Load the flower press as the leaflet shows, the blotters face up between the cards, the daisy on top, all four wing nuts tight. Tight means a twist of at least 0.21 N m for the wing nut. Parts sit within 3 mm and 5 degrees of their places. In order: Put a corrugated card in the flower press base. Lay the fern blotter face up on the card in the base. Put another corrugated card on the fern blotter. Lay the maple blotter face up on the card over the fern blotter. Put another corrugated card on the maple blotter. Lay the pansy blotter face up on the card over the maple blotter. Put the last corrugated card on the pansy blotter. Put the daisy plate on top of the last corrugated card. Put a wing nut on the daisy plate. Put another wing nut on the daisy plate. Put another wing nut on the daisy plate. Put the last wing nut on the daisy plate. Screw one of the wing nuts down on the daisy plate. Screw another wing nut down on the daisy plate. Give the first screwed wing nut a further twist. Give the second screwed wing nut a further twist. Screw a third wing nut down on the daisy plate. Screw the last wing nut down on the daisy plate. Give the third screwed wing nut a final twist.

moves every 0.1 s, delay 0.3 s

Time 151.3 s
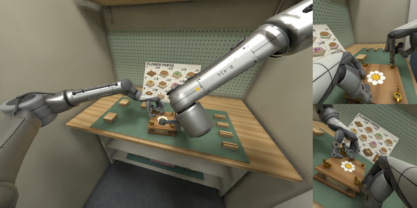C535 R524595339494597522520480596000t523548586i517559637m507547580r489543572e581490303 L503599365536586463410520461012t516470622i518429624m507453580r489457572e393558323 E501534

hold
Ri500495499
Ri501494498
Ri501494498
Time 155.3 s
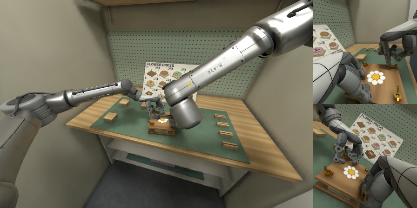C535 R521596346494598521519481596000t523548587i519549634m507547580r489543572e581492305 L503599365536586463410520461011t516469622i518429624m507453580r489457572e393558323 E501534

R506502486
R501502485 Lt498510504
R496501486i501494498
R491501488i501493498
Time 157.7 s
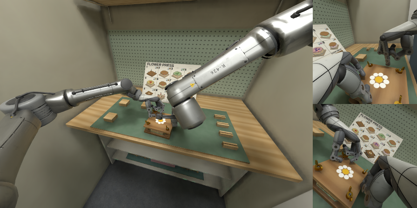C535 R522596346494598521519481596000t522548587i519549634m507547580r489543572e581492305 L503599365535586463410520461012t516469622i518429624m507454579r489456571e393558323 E501534

R500492499 Lt499502502m499499502
R500485499 Lt499503502
R500483499e505488488 Lt499504502r500501501
R501484500e504489488 Lt499505502m500499503
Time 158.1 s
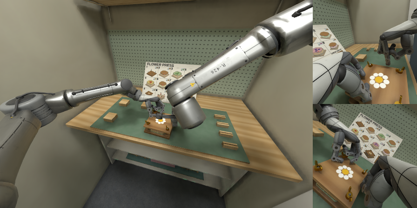C535 R522594346494598521519481596000t522548587i519549634m507547580r489543572e582491304 L503599365536586463410520461009t517467622i518429624m507453579r489457570e393558323 E501534

R501491500
R500498500i500502501 Lt499506502r500501502
hold
Lt499506502m500499503
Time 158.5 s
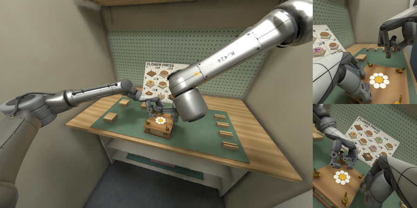C535 R522588346494598521519481596000t522548587i519549634m507547580r489543572e584487300 L503599365536586463410521461010t517467622i518429624m507453579r489457570e393558323 E501534

Ri499502501 Lt499507502r500500502
Rt499500510i498511503 Lm499499504
Rt496491532i497531505 Lt499507502
Rt490466546i498543503 Lt498508503
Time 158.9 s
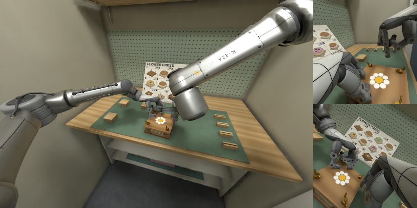C535 R521588346494598521519481596000t523548587i519551634m507547580r489543572e583487299 L503599365536586463410521461010t517467622i518429624m507453579r489457571e393558323 E501534

Rt488448536i499548497 Lr501499500
Rt491454516i500533495
Rt495472500 Lt498509503m500498505r500499499
Rt498489497
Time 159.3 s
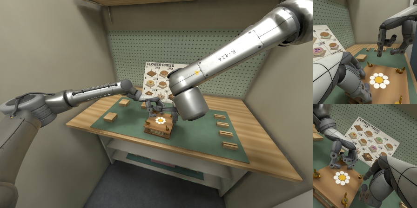C535 R521588346494598521519481596036t513519633i516595638m507547580r489543572e583487299 L503599365536586464410521461010t517467622i518429624m506453579r489457572e393559323 E501534

Lt498510503
R500501500500499500500t500501500i500498501
R499502498500496499500t501506500i500494501 Lm500498505
R498503496501491497500t501509501i500491501 Lt498511503
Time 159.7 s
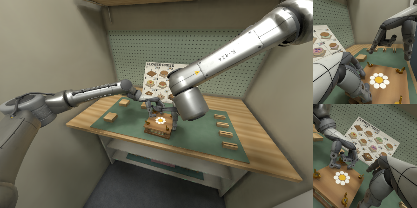C535 R521588346494598521519481596073t509491633i516612634m507547580r489543572e583487300 L503599365536586464410521461010t517468622i518429624m506453579r489456572e393559323 E501534

R496502495501486495500t502510500i500490500
R495502494501482494500t502510500i500490500
R495502495501480494500t502511497i500490498 Lt498511503
R496503495501480494500t502511494i500490495e507497494 Lt498512503
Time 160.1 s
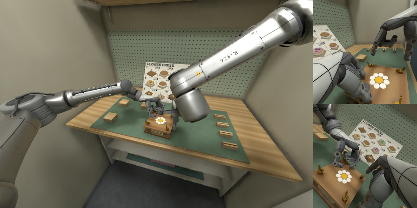C535 R520588345496598521506480598059t510500634i516602635m507547580r489543572e584487299 L503599365536586464411521461011t517468622i518429624m507453580r489456572e393559323 E501534

R496503495500480494500t503510491i500490491
R496502496500481493500t502510491i500490490 Lm500499505
R496501497501481494500t502510494i500490493 Lt498512503
R496502497501480494500t502509497i501490497 Lt498512503
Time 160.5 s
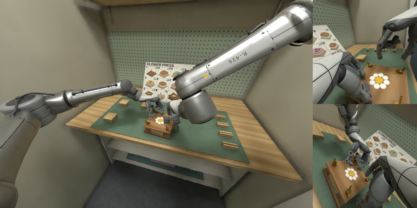C535 R518589342499598521474480595038t513514628i516588630m507547580r489543572e587486297 L503599365536586464410521461011t517468622i518429624m507453580r489456572e393559323 E501534

R497503496500480494500i501490499
R497502497500481494500i501490500e498493492 Lt498513503
R497502498501481494500t500502500i501489500 Lm499498504
R497502498501480494500t501503500i501496500
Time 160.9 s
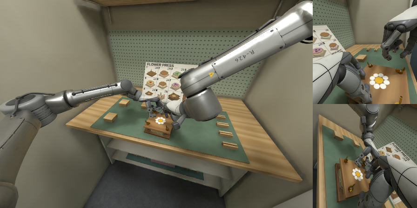C535 R517590341503598522446483582020t515525622i517575623m507547580r489543572e589485294 L503599365536586464410521461011t517468622i518429624m507453580r489456572e393559323 E501534

R497503498500480494500t501506500i501495500
R497504499500481494500t501509500i500498500
R497504499501481494500t500501500i500499500
R498505499501481494500t500503499i500495498m500500498r500500498
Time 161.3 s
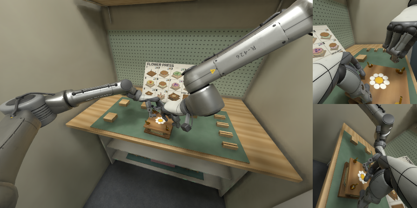C535 R515590340506597524422489562013t516528622i519567623m507547580r489543572e585480291 L503599365536586464410521461011t517469622i518429624m507453580r489456572e393559323 E501534

R499508498500482494500t500501500i500499500m500500501r500500499 Lt498513503
R498512498500484494500t501504500m500500501
R499516499500490496500r500500501
R500519500t500501500i500499500 Lt498514503m500498503
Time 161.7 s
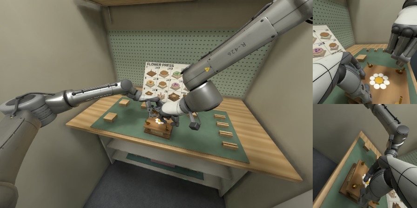C535 R514592340507596527407496537006t517533622i519563623m507547579r489543570e575475289 L504599365536586464410521461011t517469622i518429624m507453580r489456572e393559323 E501534

R500515500500503500500t500503499i501495498m500500498r500500499
R500509499500509500500t500499500i500499500m499500500r500500501
R500504499500518500500t500502500i500498499m500500499r500500499 Lm499499503
R500503500500526500500t500503500i500497499m500500497r500500497e503507507
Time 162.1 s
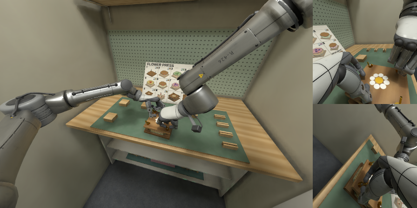C535 R514599340509596528405500531004t517536622i519563623m507547580r489543571e574480294 L504599365536586464410521461012t516469622i518429624m507453580r489456572e393558323 E501534

R500502500500528500500t500504499
R500502500499527501500t500500501i500502501m500500502r500500501
R501502500499525502500m500500502r500500503
R501502500498524502500i499503502m500500502e487501505 Lm500499503
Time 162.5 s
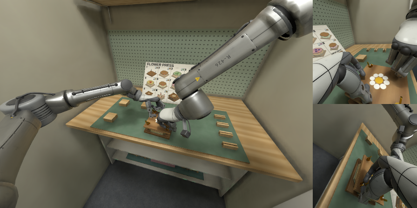C535 R514599339517596523420500560002t517537622i519563623m507547577r489543568e575482297 L504599365536586464410521461012t516469622i518429624m506453580r489456572e393558323 E501534

R501502501497523503500m500500501
R501501501497522505500t500501500
R501501500498520505500
R500501500498516504500
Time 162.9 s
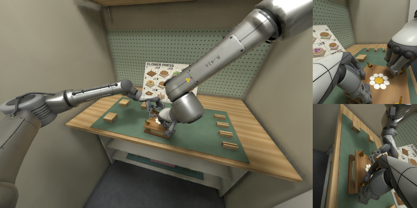C535 R514599339520597513447500585004t517536623i518566624m507547579r489543571e571484300 L504599365536586463410521461012t516469622i518429624m506453580r489456572e393559323 E501534

R500501500499509502500
Rt500502499i500499499
R500501500500501500500
hold
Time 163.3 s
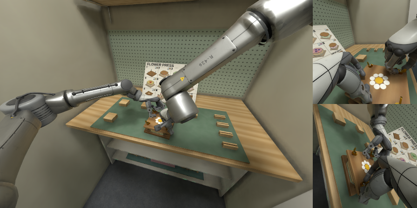C535 R514599339516598506468499595004t517536623i518566625m507546580r489543571e570485301 L504599365536586463410521461012t516469622i518429624m507453580r489456572e393558323 E501534

hold
R500501500499507502500i500499500 Lm500500503
R501501500499516504500i500498500e494500501
R501501500499523506500
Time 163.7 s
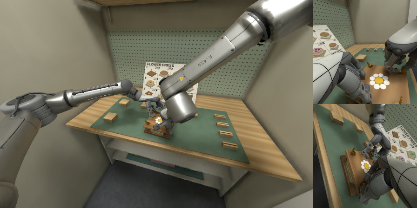C535 R514599339516598506469499595004t517536623i518566624m507546580r489543571e570485301 L504599365536586463410521461012t516469622i518429624m507453580r489456572e393558323 E501534

R501501500499527508500t500503499
R501502500500529508500i500498499e488502504
R501502500500529506500
R500501499500529504500 Lm500499502
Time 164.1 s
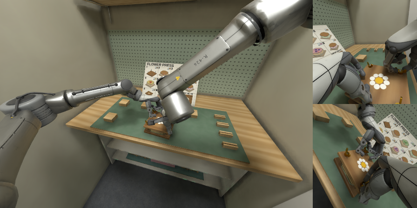C535 R514599339508600500500499600004t517536623i518565624m507546580r489543571e567485302 L504599365536586463410521461012t516470622i518429624m507453580r489456572e393558323 E501534

R500501499501530503500
R500502499501530501500e477503504 Lt498512503
R499502500500530500500
R499501500500530500500t500503498i500498499
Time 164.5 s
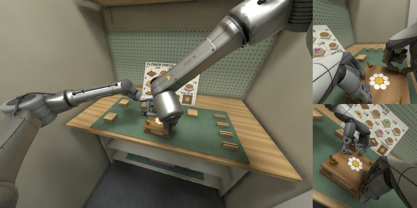C535 R514599338500600500544500590003t517537622i518565624m507546580r489543571e560486304 L504599365536586463410521461012t516470622i518429624m507453580r489456572e393558323 E501534

R500501500500529500500e483507505
R500502500499529500500
R500501500499530500500
R500501500500528500500
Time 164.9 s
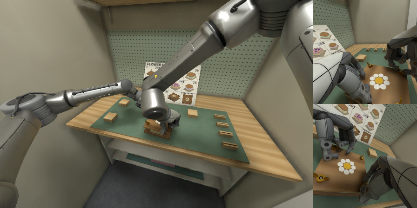C535 R514600338500600501579500561003t517537622i519565624m507546580r489543571e551489307 L504599365536586463410521461012t516470622i518429624m507453580r489456572e393558323 E501534

R500501500500524500500t500501500e491507505
R500501501500515500500t500503500i501496499m500501499r500500499
R500501501500506500500t500504499i501495498m500500496r500500497
R500501500
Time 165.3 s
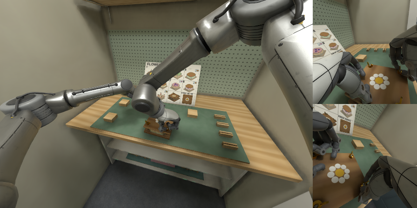C535 R514600338500600500597500524003t517537622i519565623m507546580r489543571e547493309 L504599365536586463410521461012t516470622i518429624m507453580r489456572e393558323 E501534

Ri500497499m500500497r500500497 Lt498511504
Rt500502499i500498499m500500497r500500497
Ri500499500m500500497
R500501500500499500500t500501500m500500498 Lm499499501
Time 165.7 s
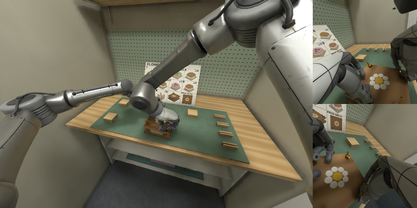C535 R514600338500600500598500519002t517537622i519563623m507547576r489543568e547493310 L504599365536586463410521461012t516470622i518429624m507453580r489456572e393559323 E501534

R500501500500492500500i500499500m500500501r500500501
R500502499500484500500t500499500i500500499m500500502
R500501499500475500500i500501500
R500499500500469500500r500500501
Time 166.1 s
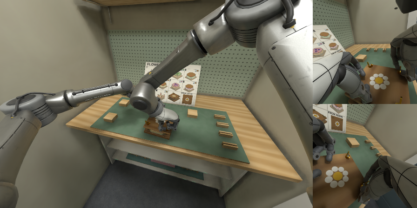C535 R514600338500600500597500524003t517537622i519564624m507547574r489543566e547493309 L504599365536586463410521461012t516469622i518429624m506453580r489456572e393559323 E501534

R501490500500474500500e514486489
R502481501500482500500e517483486
R504472507500482500500m500500502r500500501e526483484
R507469514500478500500i500501500r500500502e535485484
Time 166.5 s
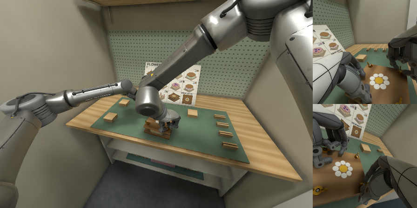C535 R514598338500600500580500559004t517536622i519565624m507547575r489543568e552488306 L504599365536586463410521461012t516469622i518429624m506453580r489456572e393558323 E501534

R508477518500474500500m500500502r500500503 Lm500500502
R509488521500472500500m500500502
R510498524500471500500m500500502
R509505524500470500500m499500502r500500501
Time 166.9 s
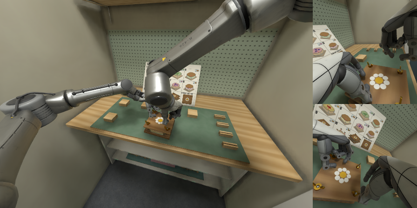C535 R516586343500600500557500582005t517536622i519566624m507547577r489543570e565482300 L504599365536586463410521461012t516469622i518429624m506453580r489456572e393558323 E501534

R509511525501470500500e536516504 Lm501499502
R509516524501471501500m500501501e534520506
R509520523500472501500e533524508
R508522522500474501500e528526509 Lm500500501
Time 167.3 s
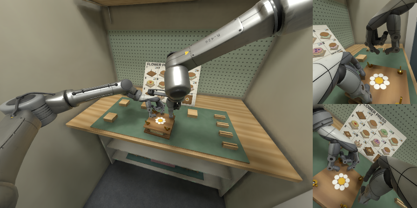C535 R520586354501600500515500599005t517536622i519566624m506546579r489543571e582487300 L504599365536586463410521461012t516469622i518429624m507453580r489456572e393558323 E501534

R505524514500482501500
R503523507500492501500
R501518502500501501500 Lm499500501
R500511500500508501500
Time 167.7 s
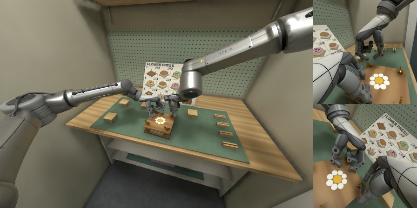C535 R523595362501600500479501598005t517536622i519566624m507547580r489543571e592497304 L503599365536586463410521461012t516470622i518429624m507453580r489456572e393558323 E501534

R499505500501517500500
R500502500501525500500
R499501499500528500500e470492506
R500501499500528499500
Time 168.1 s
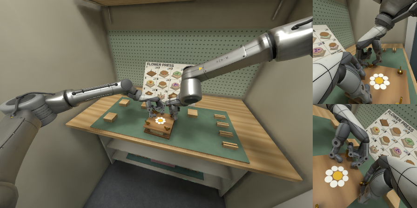C535 R524600363500600500490500599005t517536622i519566624m507547580r489543571e589499307 L503599365536586463410521461012t516470622i518429624m507453580r489456572e393558323 E501534

R500501499500527499500
R500502499500525499500
R500502499500524499500i499499500
R500501499500524500500t500500501
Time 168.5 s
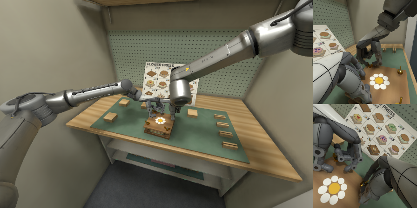C535 R524600363500600500531500595006t517536622i519567624m507547580r489543571e578496309 L504599365536586463410521461012t516469622i518429624m507453580r489456572e393558323 E501534

R500501499500523500500
R500502499499522500500e480503505
R500502499499516500500
R501501499500510499500i499498499
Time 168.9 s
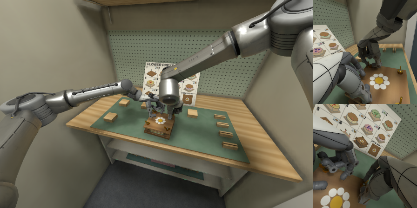C535 R523600362500600500562500578006t517535623i518567624m507547580r489543571e569497312 L504599365536586463410521461012t516470622i518429624m507453580r489456572e393558323 E501534

hold
Rt500501499i500498499
hold
hold
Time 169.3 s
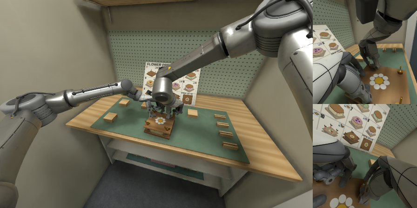C535 R523600362500600500575500567006t517535623i518567624m507547580r489543571e565498313 L504599365536586463410521461012t516469622i518429624m507453580r489456572e393558323 E501534

R500502500500507500500
R500501500500514501500
R500501500500520501500
R500501501500524500500t500502500
R500501501500526500500
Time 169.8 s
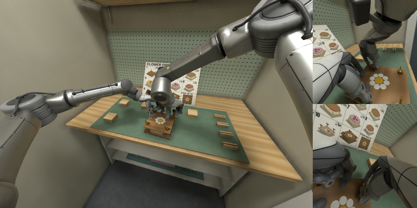C535 R523600362500600500581500558006t517535622i518566624m507547580r489543571e563499314 L504599365536586463410521461012t516469622i518429624m507453580r489456572e393558323 E501534

R500501500500524500500 Lm500499500
R500502500500517500500
R500502501500509500500t501503499
R501501500500504500500 Lm500500501
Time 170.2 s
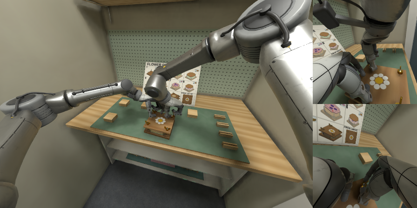C535 R523600362500600500597500525007t517534623i518566623m507547580r489543571e558503317 L504599365536586463410521461012t516470622i518429624m507453580r489456572e393558323 E501534

Lt498511503
Rt501504499
hold
R500501501500501500500t501505498i499499500
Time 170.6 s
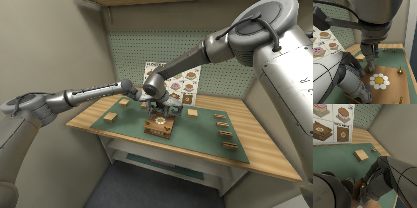C535 R523600362500600500598500517007t517534623i518566623m507547580r489543571e557504317 L504599365536586463410521461012t516470622i518429624m507453580r489456572e393558323 E501534

R500501500502506500500
R500502499504511500500e493500500
R500501499505516500500
R500501500506519500500t501505499
R500501500506518500500
R500501500505514500500 Lm499501501
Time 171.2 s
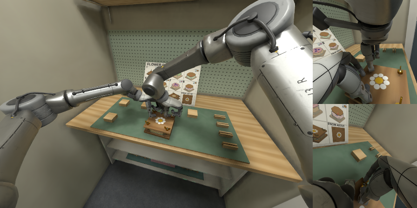C535 R523600362500600505600500503006t517535622i518566624m507547580r489543571e555504318 L504599365536586463410521461012t516469622i518429624m507453580r489456572e393558323 E501534

R500502501502509500500
R501502500t502509497
Rt501507498i500496499
Rt501508497i501493497m500500497r500500497
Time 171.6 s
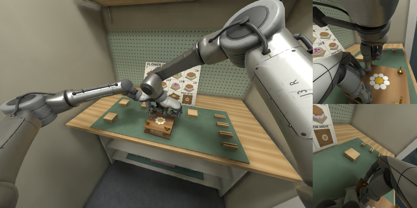C535 R523600363502599512599500483010t516531623i518567624m507547580r489543571e553506318 L504599365536586463410521461012t516470622i518429624m506453580r489456572e393558323 E501534

R501501499500499500500t501509497 Lt498510504m500500501
R501501499499493500500t501509497m500500496r500500497
R500501499498485500500m500500497r500500497 Lm501500502
R501501499497477500500t501509498m500500497r500500497
R501500499496473500500t501508498m500500497r500500497e511489493 Lt498510503
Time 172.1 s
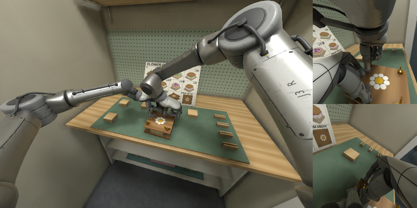C535 R523600363502599512599499485010t516531623i519566623m507548577r489543569e553505318 L504599365536586463410521461012t516470622i518429624m506453580r489456572e393558323 E501534

R502500500496474500500m500500497r500501497 Lm500499501
R501500500497477500500t500505499i500496499m500500497r500501497
R501501500498486500500t500504499m500500497r500501497
R500501500t500503500i500498500m500500497
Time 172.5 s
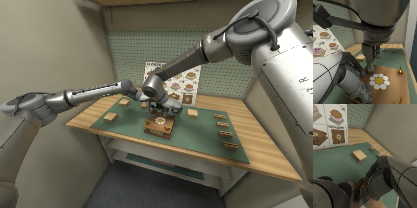C535 R523600363499600507598499519003t517536622i519563622m507548573r489544565e557501316 L504599365536586463410521461012t516470623i518429624m507454581r489456572e393558323 E501534

Rt500503499i500498499m500501498r500501499 Lm500500501
R500502500501503500500t500503499
R500502500501509501500t500503499i501497499m500500501
R500502499502516501500 Lm499500500
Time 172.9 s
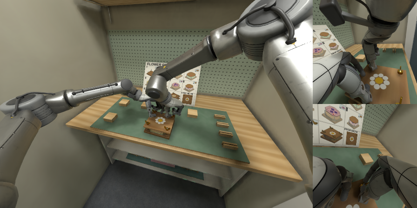C535 R523599363499600504594500535002t518537622i519562622m507548569r489545562e559500315 L504599365536586463410521461012t516469622i518429624m507453580r489456572e393558323 E501534

R500502500503519500500
R499502500502520500500t500505499i500497499
R499502500502521500500e489507504
R500503501503521500500
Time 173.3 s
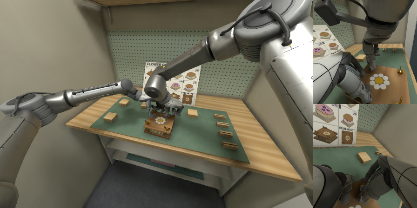C535 R523599362499600507598500519002t517537622i520562622m507548570r489545562e557502316 L504599365536586463410521461012t516469622i518429624m507453580r489456572e393558323 E501534

R499503501503519500500
R499503502502516501500t501508498i498497499m500501499r500501499
R500503501500510501500
hold
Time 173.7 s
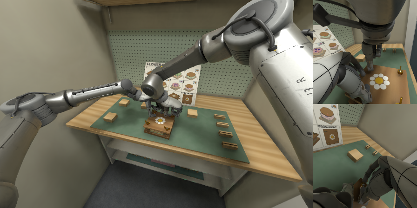C535 R523599363501599511600500492005t517534623i521562623m507548570r489545562e554504318 L504599365536586463410521461012t516470622i518429624m506453580r489456572e393558323 E501534

Ri500495498m500500498 Lt498509503m500500501
hold
R501502499500500500500t501513496i500493497m500500499
R501502499499493500500t502517495i501490496m500500501 Lm501500501
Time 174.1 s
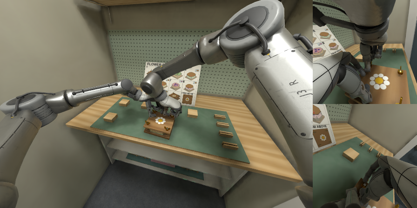C535 R523599363502599512598500482009t516531624i520563623m507549569r489546561e553506318 L504599365536586463410521461012t516470622i518429624m506453580r489456572e393558323 E501534

R501502499498485500500t502517494i501489495
R501502499497478500500t502518494i502488495r500500501
R501502500497474499500t502518494
R501502500497475499500t501516494i502488494r500500499e509491495
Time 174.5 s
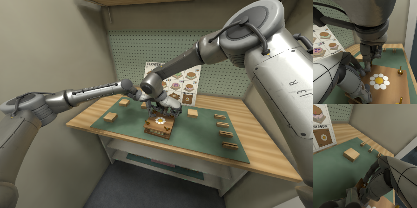C535 R523599363501599511599500489008t516532623i519563623m507549568r489546561e554504318 L504599365536586463410521461012t516470622i518429624m507453580r489456572e393558323 E501534

R501502501497480500500t501512496i501491496r500500499
R500502501498489500500t501510496m500500499 Lm499500501
R500502500500499500500t500509497i501493498
R500502500501509501500t500508497i501494498
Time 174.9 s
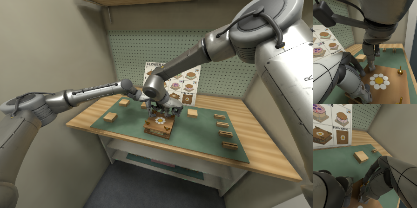C535 R523600363499600506597499525002t517537622i519561622m507549569r489546561e558501316 L503599365536586463410521461012t516470622i518429624m507453580r489456572e393558323 E501534

R500502500502517501500t500507497i501495498
R499502500503520500500t500506497i501496498
R499502500503521500500t500506498i500497499
R499502500503522501500t500506498e490507504
